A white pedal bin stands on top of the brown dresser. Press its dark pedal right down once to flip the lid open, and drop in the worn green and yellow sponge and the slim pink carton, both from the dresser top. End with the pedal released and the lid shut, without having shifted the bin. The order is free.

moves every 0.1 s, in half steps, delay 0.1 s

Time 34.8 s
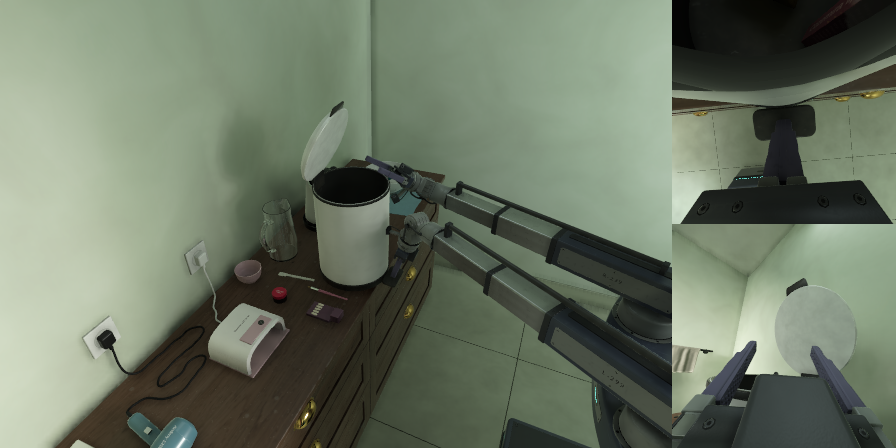C535 R521656557424443470463500593080e585692557 L536752532475596514548500588000e564692502

hold
hold
hold
hold
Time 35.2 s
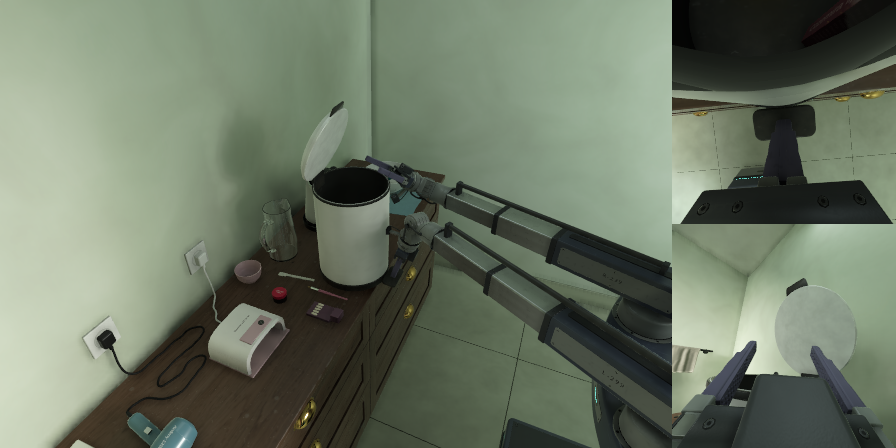C535 R521656557424443470463500593080e585692557 L536752532475596514548500588000e564692502

hold
hold
hold
hold
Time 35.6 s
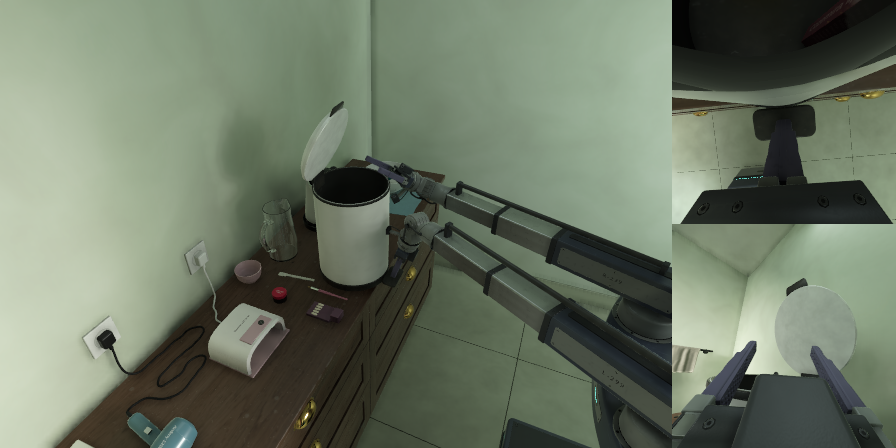C535 R521656557424443470463500593080e585692557 L536752532475596514548500588000e564692502

hold
hold
hold
R519500508
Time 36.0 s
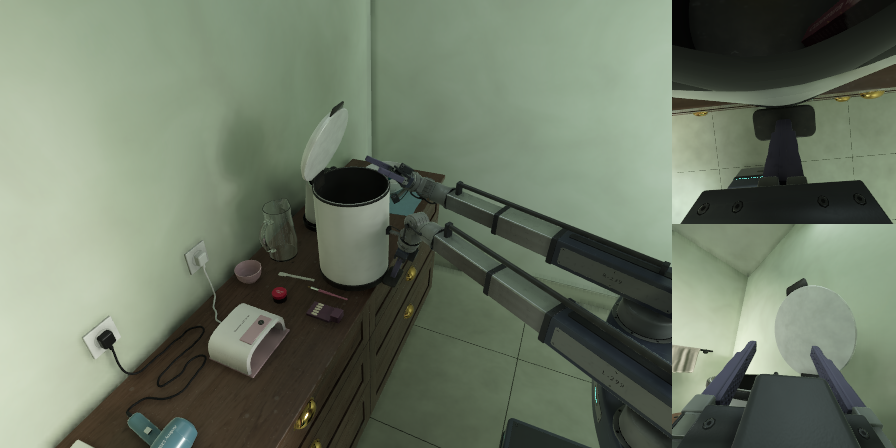C535 R521656557424443470463500593080e585692557 L536752532475596514548500588000e564692502

R542500517
R570500528
R586498533 L500498500
R597498537 L500496500503500503500
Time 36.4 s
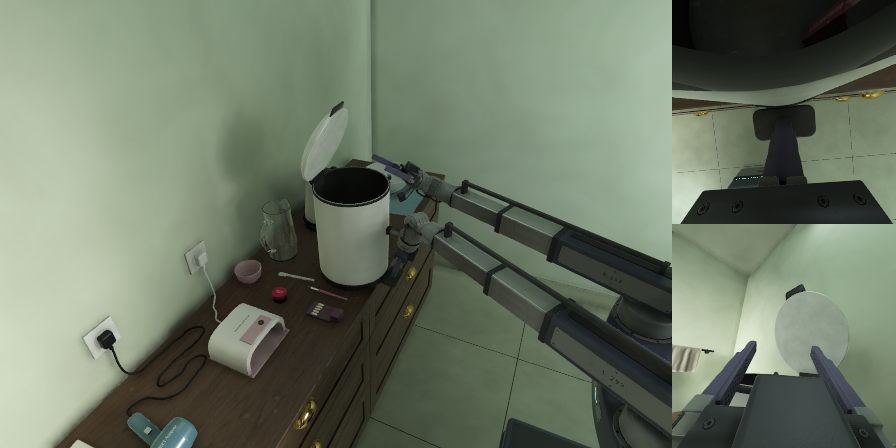C535 R528656560424443470463500593080e591692559 L536752532475596514548500588000e564692502

R598498538 L500492500504500507500
R590498535 L499488498506500513500
R578496529 L500482497508500516500
R560496520 L500480497511500517500
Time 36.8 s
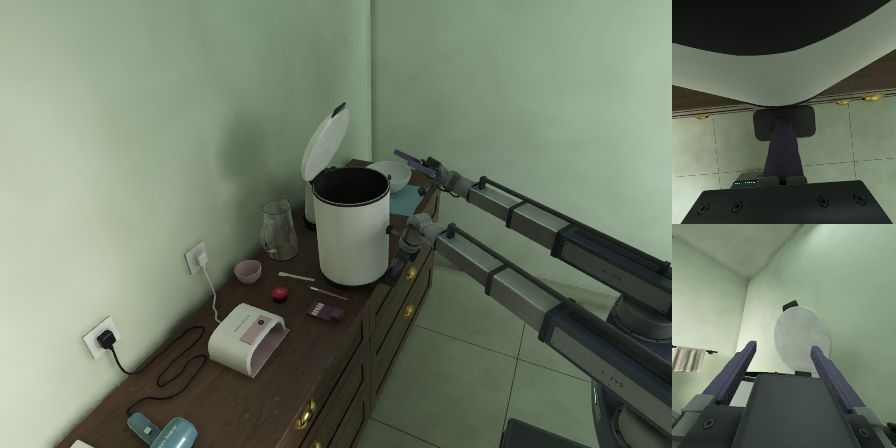C535 R547657568424443470463500593080e608692565 L536751532470594516548500588000e567692500

R543496514 L502478499511500517500
R526496507 L502478499508500516500
R515496503 L502480499507500515500
R508496501 L499482498507500512500
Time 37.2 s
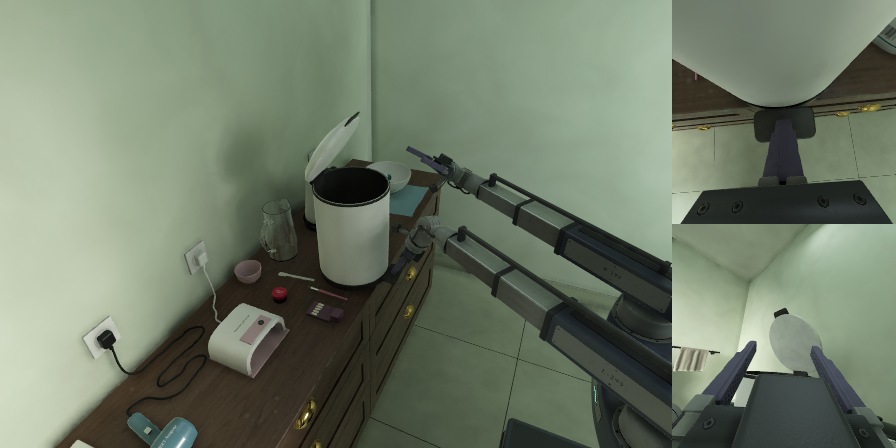C535 R557657572424443470463500593080e616692568 L536748532459589522548500588000e573692496

L499486498505500509500
L500488497504500507500
L500488497504500507500
L502486496505500506500
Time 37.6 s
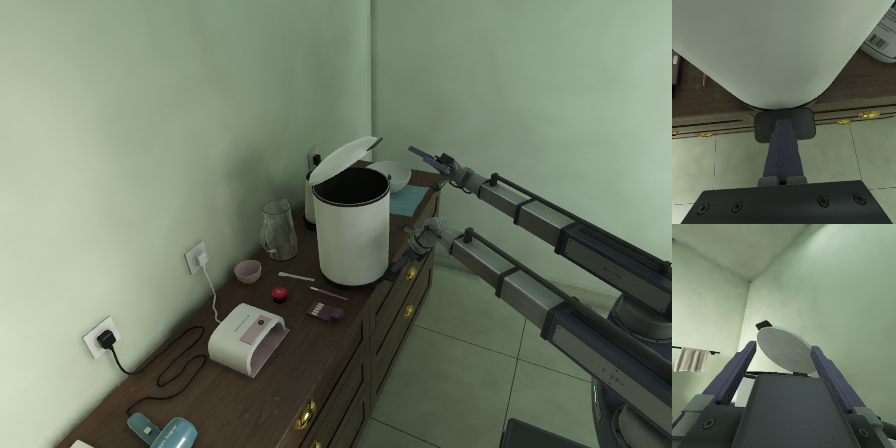C535 R558657572424443470463500593080e617692569 L536745532453585525548500588000e577692494

L505486493506500508540
L516480482506500511540
L529476466507500515540
L545474448507500515540
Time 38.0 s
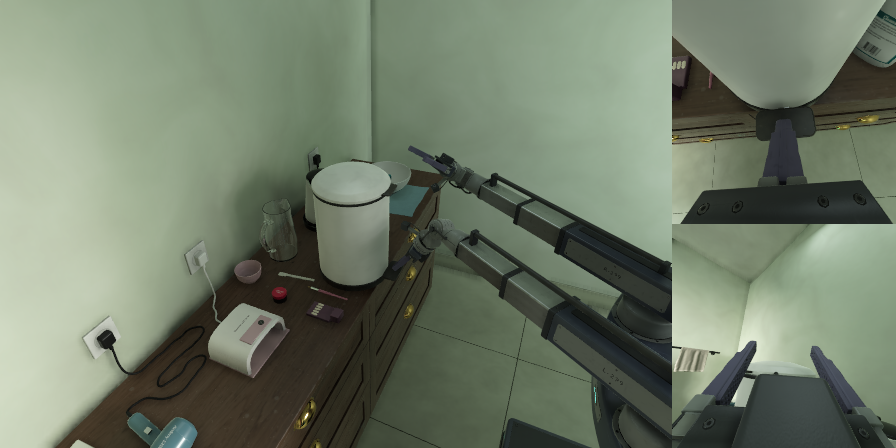C535 R558657572424443470463500593080e617692569 L537743531448581528548500588000e581692491

L556476436509500514540
L556482439506500511540
L547486446505500506540
L526492469503500503540
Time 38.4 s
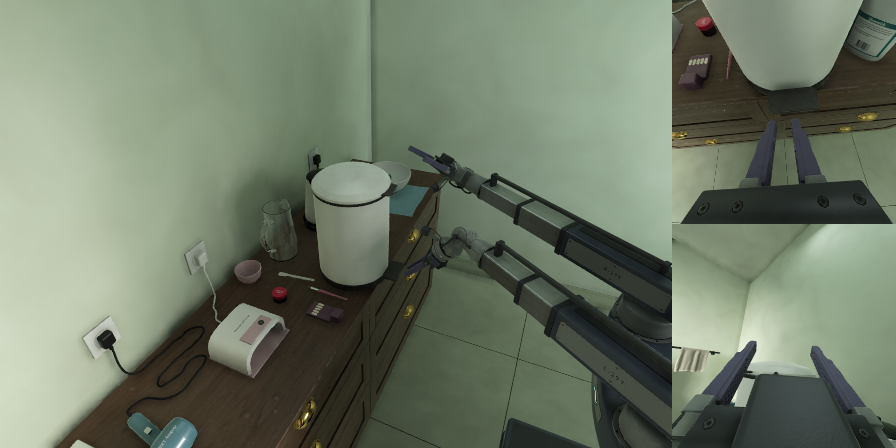C535 R558657572424443470463500593080e617692569 L547739520441574532548500588025e594692477

L510496487500500500540
L500498497500498500537
hold
L499498498500500500500
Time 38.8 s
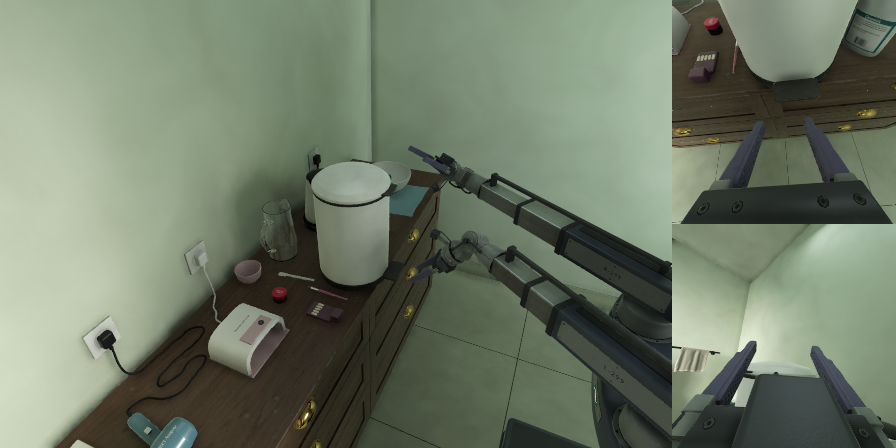C535 R558657572424443470463500593080e617692569 L551738516440573533548500588061e598692472

hold
hold
R499498496
hold
hold
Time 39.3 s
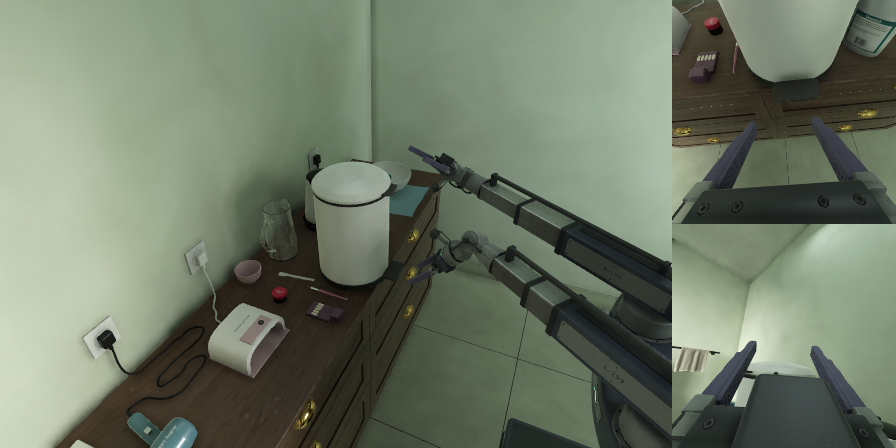C535 R558657572424443470463500593080e617692569 L551738516440573533548500588080e598692472

R500496497
hold
hold
hold
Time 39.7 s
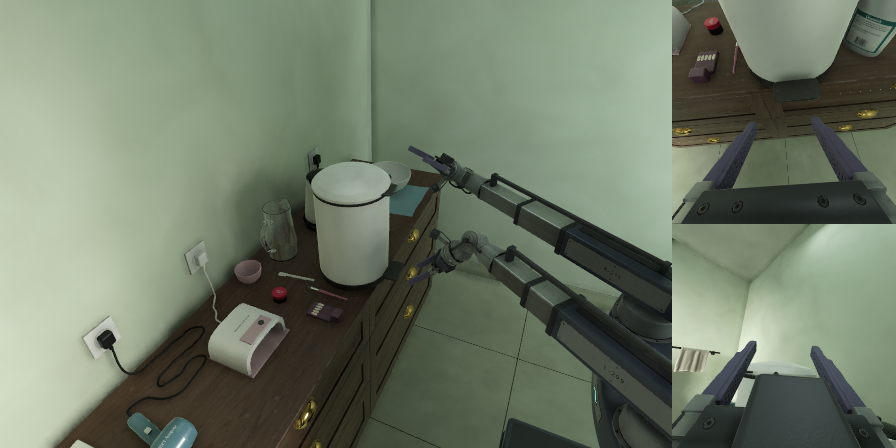C535 R558657572424443470463500593080e617692568 L550738516440573533548500588080e598692472

hold
hold
hold
hold
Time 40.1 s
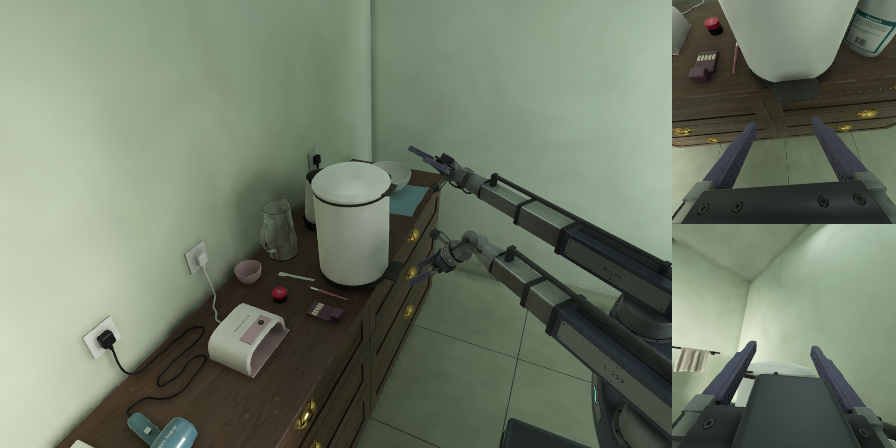C535 R558657572424443470463500593080e617692568 L550738516440573533548500588080e598692472

done
